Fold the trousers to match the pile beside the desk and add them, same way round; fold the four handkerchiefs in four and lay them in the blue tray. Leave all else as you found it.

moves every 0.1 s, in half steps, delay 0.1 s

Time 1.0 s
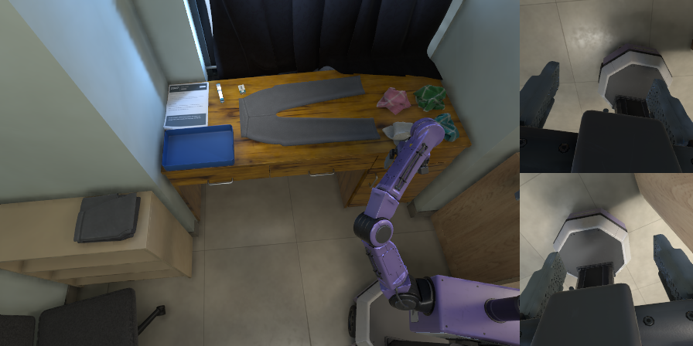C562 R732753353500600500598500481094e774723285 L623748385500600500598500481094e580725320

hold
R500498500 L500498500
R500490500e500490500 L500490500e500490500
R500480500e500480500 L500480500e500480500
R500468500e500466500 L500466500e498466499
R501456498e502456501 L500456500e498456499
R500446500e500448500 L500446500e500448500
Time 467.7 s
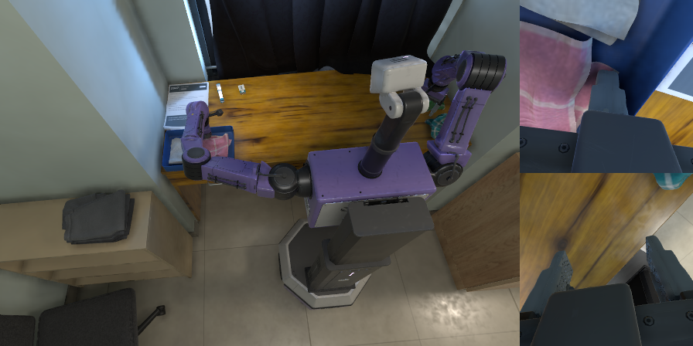C562 R665758461500600500576500435080e642649401 L429794459499599512470488595000e443712374

L487504496500492500500
hold
hold
hold
L500472500496506499500
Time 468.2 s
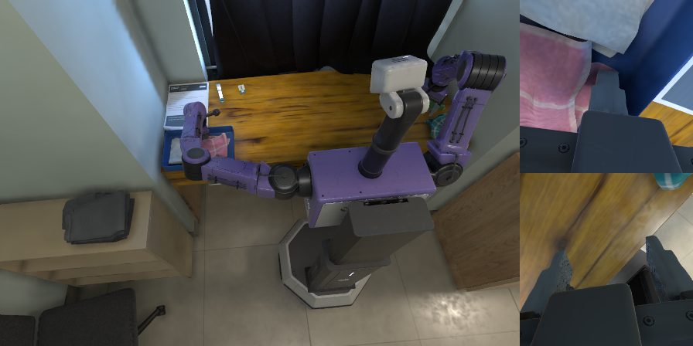C562 R665758461500600500576500435080e642649401 L426794458499599512465488593000e443712374

L498444499494512500500
L500420500492516499500
L506416496491518501540
L528424490491518501500
L552438483491518501500
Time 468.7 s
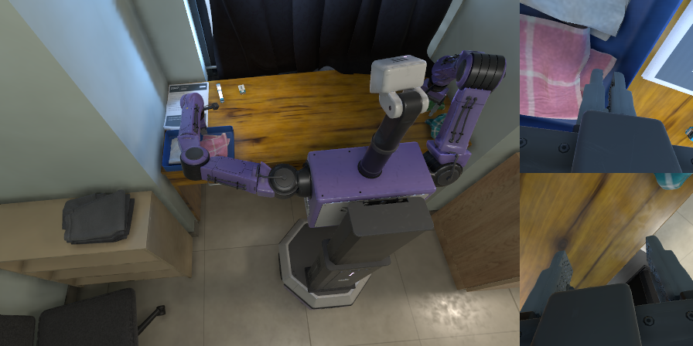C562 R665758461500600500576500435080e642649401 L427781458500600508474492596025e443710373

L568448478492520499500
L576450475492520499500
L578450475492520499500
L575454476491518501500
L554468484494512500500
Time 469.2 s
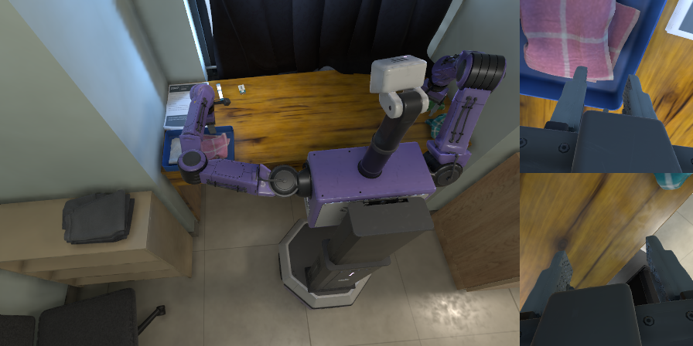C562 R665758461500600500576500435080e642649401 L441770453500600502488498599040e442708369

L528484490
hold
hold
hold
hold
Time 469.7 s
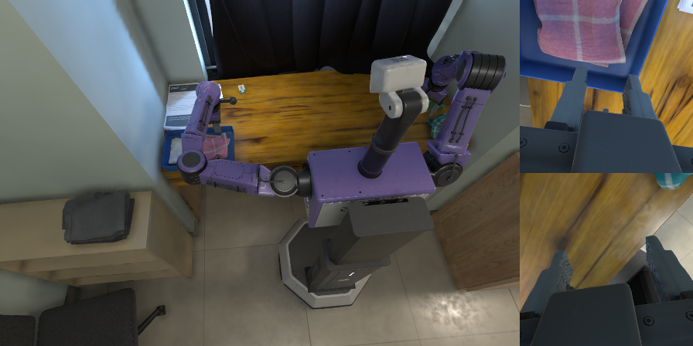C562 R665758461500600500576500435080e642649401 L446767452500600500492500600040e442707368

L477520499498500499504
L454540498498498499500
L434556497500496500500
L429560498500494500500
L427558497500494500500
L432554496500494500500
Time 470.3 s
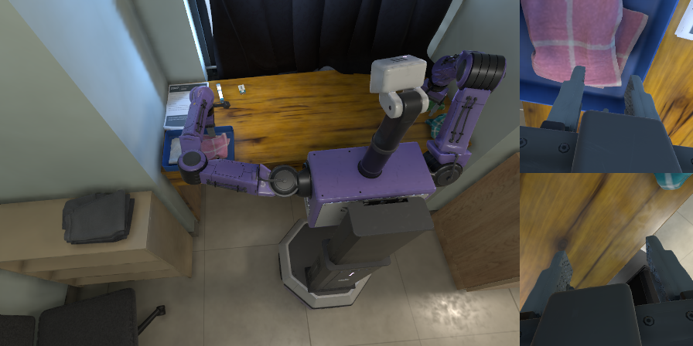C562 R665758461500600500576500435080e642649401 L437774451501600499490501599044e442708369

L453538497
hold
hold
hold
hold
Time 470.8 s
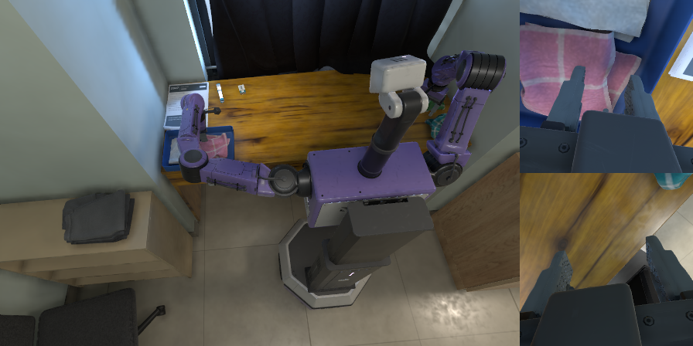C562 R665758461500600500576500435080e642649401 L428782451501600499487501599044e442709370

hold
L497514501504500501500
L497526501508500503500
L496538501512500502500
L497538503514500503500
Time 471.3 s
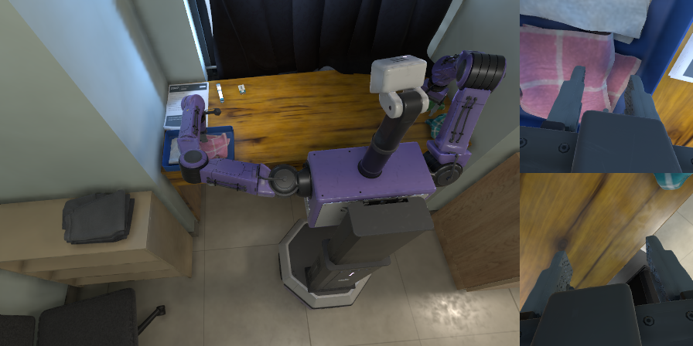C562 R665758461500600500576500435080e642649401 L428784451500600501487499599044e442710370

L497540503514500503500
L497538501512500502500
L497526501
hold
L500504500502500501500
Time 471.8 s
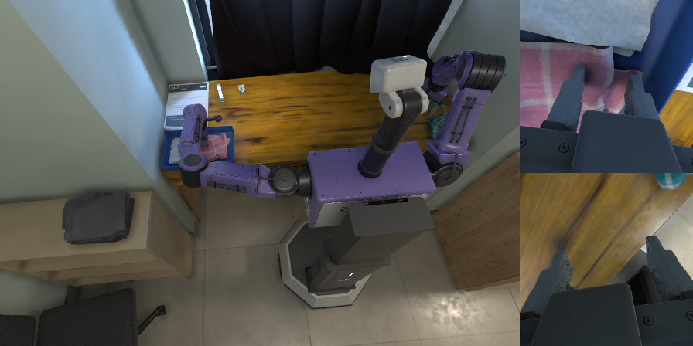C562 R665758461500600500576500435080e642649401 L427792451499600510487490599044e441711367

hold
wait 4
L500500500
L500502500
hold
L500504500
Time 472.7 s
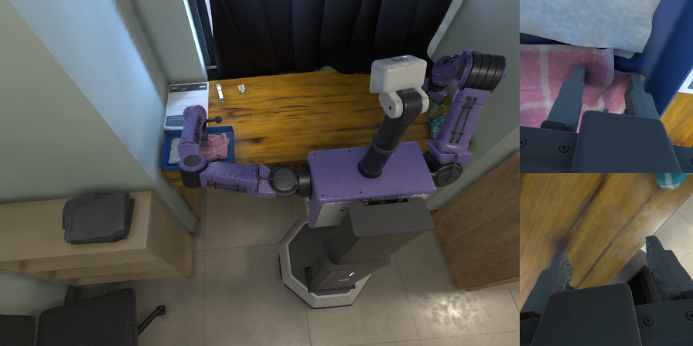C562 R665758461500600500576500435080e642649401 L427792451498599511487489599044e441712367

hold
hold
hold
L501502498500500500464
L499502496
L501502492
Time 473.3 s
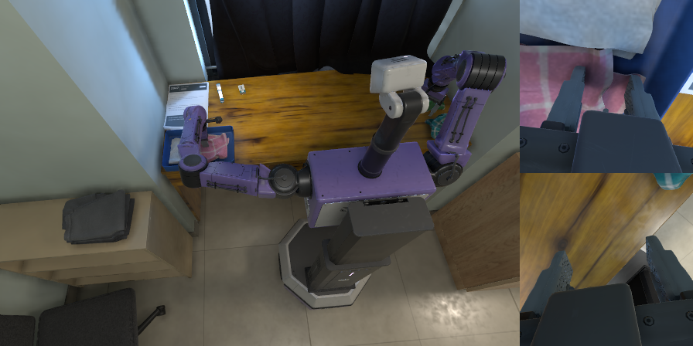C562 R665758461500600500576500435080e642649401 L427793451498599510487489599023e441712367

L501500492
L501502492
L501500492
L501500492
L501500492
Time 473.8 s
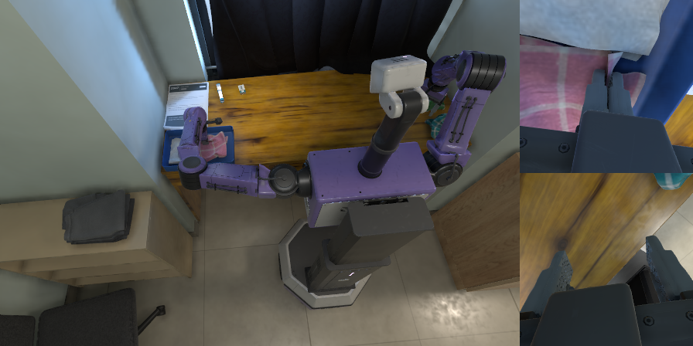C562 R665758461500600500576500435080e642649401 L427793450498599511487489599006e441712365

L501502492
L501502492
L501500490
L501500490
L503500492
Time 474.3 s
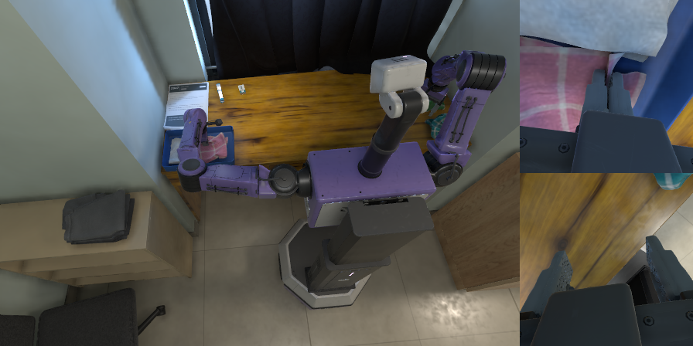C562 R665758461500600500576500435080e642649401 L427793448498599511487489599006e441712363

L502502494
hold
hold
L501500498
L501500498500500500495
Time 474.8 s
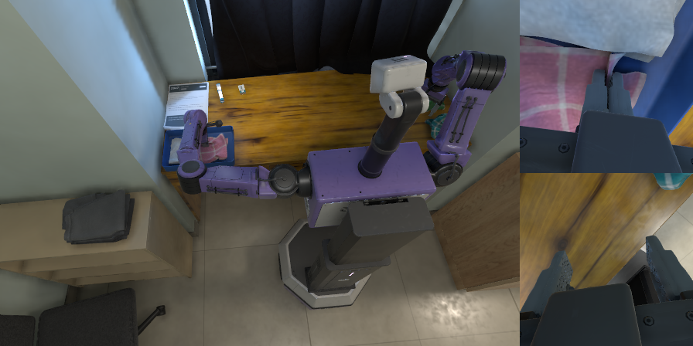C562 R665758461500600500576500435080e642649401 L428793447498599511487489599006e441713362

hold
hold
hold
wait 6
L500494500
L500486500
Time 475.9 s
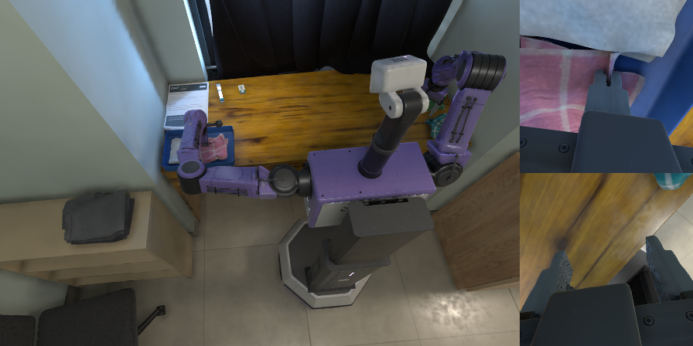C562 R665758461500600500576500435080e642649401 L428793447498599511487489599002e441713362

L502480501
L502478501
L502478501
L502478501
hold
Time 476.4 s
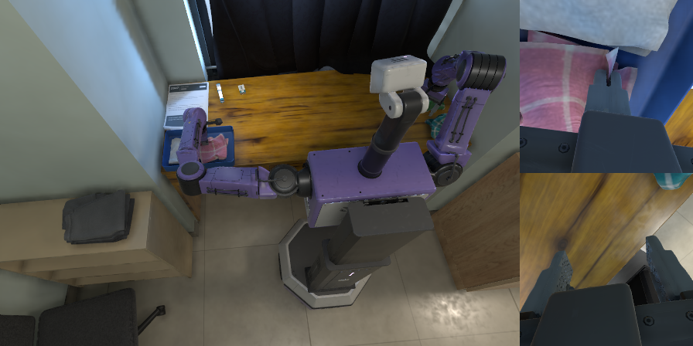C562 R665758461500600500576500435080e642649401 L428789447498599511487489599002e441713360

hold
L500498500
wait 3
L503492499
L505484497
L508476496
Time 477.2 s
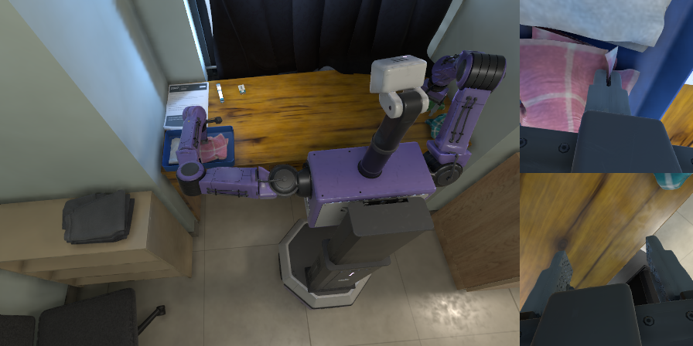C562 R665758461500600500576500435080e642649401 L428787447498599511487489599002e441713360

L506476496
L508476496
L508478496
L505484497
hold
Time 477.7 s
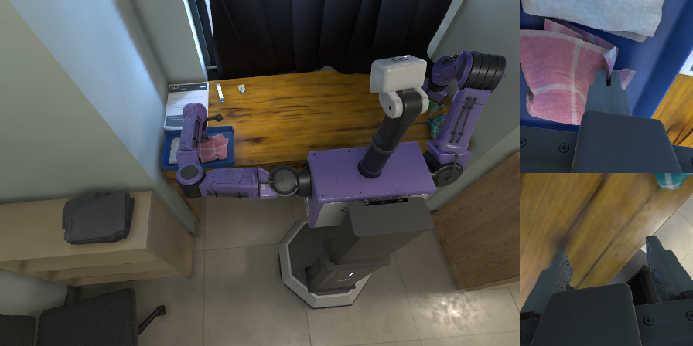C562 R665758461500600500576500435080e642649401 L430782446498599511487489599002e440713358

hold
hold
L499514502498498499500
L497528503494498500500
L496540505492500499500
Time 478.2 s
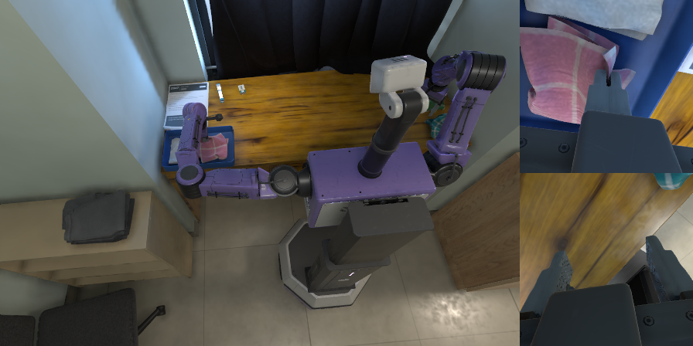C562 R665758461500600500576500435080e642649401 L430783446498599510487490599002e440713358

L496542505492500499500
L496542505492500497500
L495540503492500499511
L497526503
L497514501
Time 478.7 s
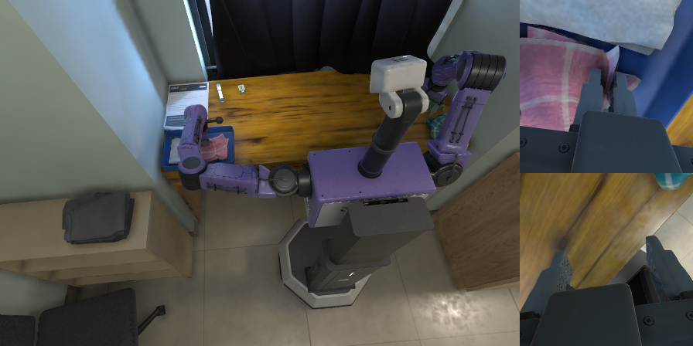C562 R665758461500600500576500435080e642649401 L429791447499600504487496599013e441711365

hold
hold
hold
L500498500
L501494503
L501490503
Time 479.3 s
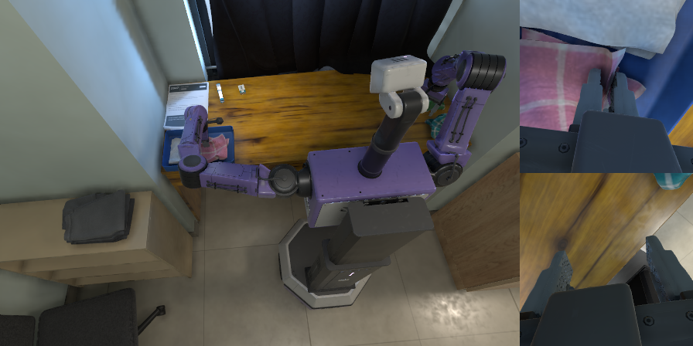C562 R665758461500600500576500435080e642649401 L429792447499600503487497599013e441711367

L501486503
L499486502
L499490502
hold
hold
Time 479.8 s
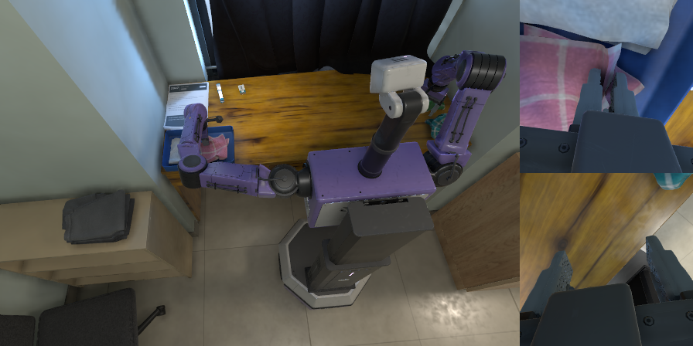C562 R665758461500600500576500435080e642649401 L429790448499600503487497599013e441711366

hold
L496500499498498499510
L490500499496496499500
L486500497496494499500
L486500497496494499500
L484500497496494499500
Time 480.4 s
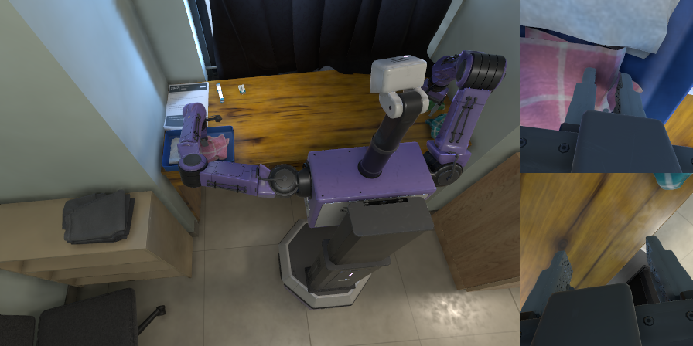C562 R665758461500600500576500435080e642649401 L427790448500600502485498599023e441711367

L480498496498494499500
L478500495498494499500
L478500495500494500500
L484500497
hold
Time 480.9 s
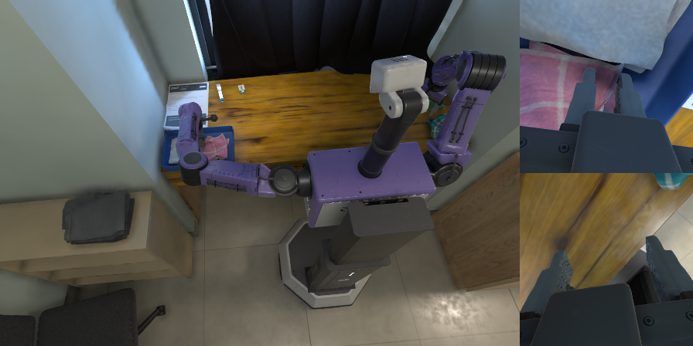C562 R665758461500600500576500435080e642649401 L423790447500600500480500598023e442711368

hold
hold
L505500504504502501514
L510500509508504503500
L511500510510506501500
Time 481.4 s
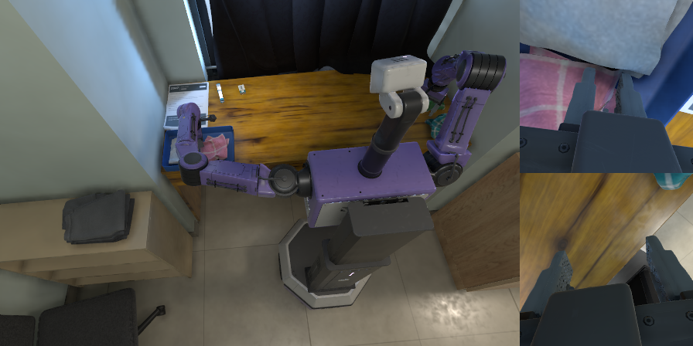C562 R665758461500600500576500435080e642649401 L422790447500600501480499598037e442711368

L511500512512506502500
L508504507
L505508504
L502514501
L500514500500500500470
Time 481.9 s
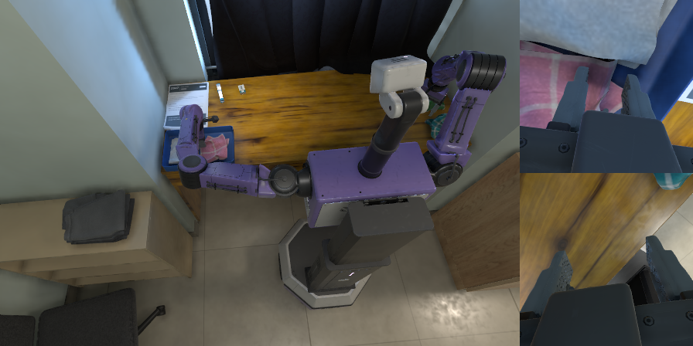C562 R665758461500600500576500435080e642649401 L424791449499600507483493598037e441711366

L501510498
L501506496
L502502494
L500500494
L500500494
